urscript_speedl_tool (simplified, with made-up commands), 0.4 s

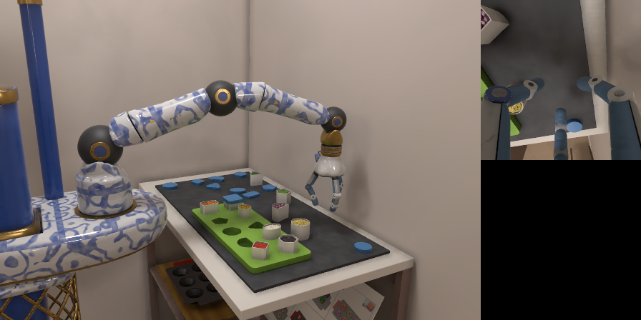R 262 453 1162, 0 100 0, 95 1 -30, 54, tips 0 -35 147, 30 17 147, -30 17 146. Base. Camera 542, 0 27 96, 100 0 0

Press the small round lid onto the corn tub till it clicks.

speedl(in_tool([0.000, 0.000, 0.000, 0.00, 0.00, 0.00]), a=5)
rq_move(159)
set_thumb([0.000, 0.000, 0.000])
set_index([0.000, 0.000, 0.000])
set_middle([0.000, 0.000, 0.000])
set_base([0.000, -0.020, 0.000])
